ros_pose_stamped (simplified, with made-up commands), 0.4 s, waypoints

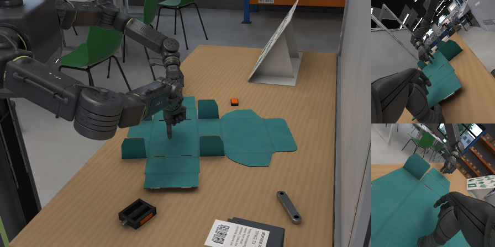R 469 4 30, 0 0 -100, 13 99 0, 48, tips 13 -2 103, 13 81 104, 5 37 63, -8 34 56, -18 33 50. L 462 273 25, 5 -34 -94, -13 93 -34, 28, tips 13 -12 91, 13 -67 91, 5 -37 63, -8 -34 56, -18 -33 50. Base. Camera 541 -1119 664, -2 88 -48, 100 0 -4
right_pose: {position: {x: 0.4687, y: 0.0040, z: 0.0304}, orientation: {x: 0.067, y: 0.998, z: -0.002, w: 0.000}}
right_gripper: {position: 0.0484}
right_thumb: {thumb_x: 0.0127, thumb_y: -0.0021, thumb_z: 0.1034}
right_index: {index_x: 0.0128, index_y: 0.0809, index_z: 0.1040}
right_middle: {middle_x: 0.0049, middle_y: 0.0370, middle_z: 0.0627}
right_ring: {ring_x: -0.0082, ring_y: 0.0337, ring_z: 0.0555}
right_little: {little_x: -0.0178, little_y: 0.0328, little_z: 0.0501}
left_pose: {position: {x: 0.4618, y: 0.2728, z: 0.0248}, orientation: {x: -0.067, y: 0.983, z: -0.172, w: 0.012}}
left_gripper: {position: 0.0280}
left_thumb: {thumb_x: 0.0127, thumb_y: -0.0115, thumb_z: 0.0907}
left_index: {index_x: 0.0130, index_y: -0.0674, index_z: 0.0912}
left_middle: {middle_x: 0.0049, middle_y: -0.0369, middle_z: 0.0627}
left_ring: {ring_x: -0.0085, ring_y: -0.0339, ring_z: 0.0557}
left_little: {little_x: -0.0182, little_y: -0.0326, little_z: 0.0504}
base: {forward: 0.0000, left: 0.0000, turn_left: 0.000}

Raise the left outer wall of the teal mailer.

right_pose: {position: {x: 0.4691, y: 0.0031, z: 0.0246}, orientation: {x: 0.070, y: 0.998, z: 0.002, w: 0.002}}
right_gripper: {position: 0.0485}
right_thumb: {thumb_x: 0.0129, thumb_y: -0.0016, thumb_z: 0.1034}
right_middle: {middle_x: 0.0047, middle_y: 0.0370, middle_z: 0.0629}
right_ring: {ring_x: -0.0083, ring_y: 0.0336, ring_z: 0.0551}
right_little: {little_x: -0.0180, little_y: 0.0328, little_z: 0.0497}
left_pose: {position: {x: 0.4616, y: 0.2716, z: 0.0197}, orientation: {x: -0.067, y: 0.983, z: -0.171, w: 0.012}}
left_gripper: {position: 0.0284}
left_thumb: {thumb_x: 0.0135, thumb_y: -0.0115, thumb_z: 0.0901}
left_index: {index_x: 0.0133, index_y: -0.0668, index_z: 0.0911}
left_middle: {middle_x: 0.0047, middle_y: -0.0369, middle_z: 0.0629}
left_ring: {ring_x: -0.0085, ring_y: -0.0339, ring_z: 0.0560}
left_little: {little_x: -0.0181, little_y: -0.0327, little_z: 0.0504}
base: {forward: 0.0003, left: -0.0002, turn_left: 0.001}
